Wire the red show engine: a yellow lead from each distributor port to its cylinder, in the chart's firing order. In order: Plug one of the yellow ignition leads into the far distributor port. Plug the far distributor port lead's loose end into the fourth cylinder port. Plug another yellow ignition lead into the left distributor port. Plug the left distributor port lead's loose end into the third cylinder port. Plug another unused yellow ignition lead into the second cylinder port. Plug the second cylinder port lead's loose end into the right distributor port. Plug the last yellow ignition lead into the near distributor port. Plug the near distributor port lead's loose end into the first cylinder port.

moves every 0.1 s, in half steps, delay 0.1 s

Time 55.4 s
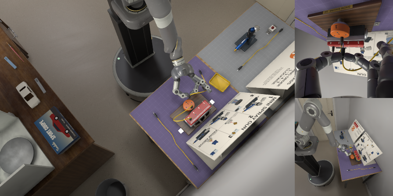C571 R529814357531555423593501537003t500483658i530594676m500510661r470595676e484680422

Rt500516490m500475483
R504502499t500514491i500499501m500477485r500499500
Rt500511494i500497502m500482489r500496501
Rt500509495i500497501m500486491r500497501
Ri500499500r500500501
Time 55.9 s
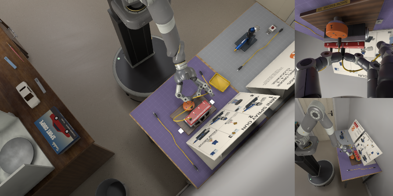C571 R531816354531554422593500537003t500483659i530594677m500510661r470593677e485683418

Ri500501499r500502500
hold
hold
R500514500
R500524500502500498500
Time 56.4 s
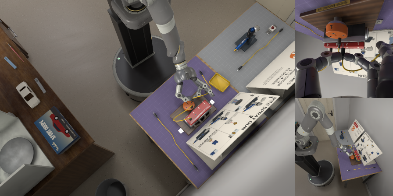C571 R531816354531554422593500537003t500483659i530593677m500510661r470593677e485683418

R500522500
R498516500
R498514500
R500514500
R500514500
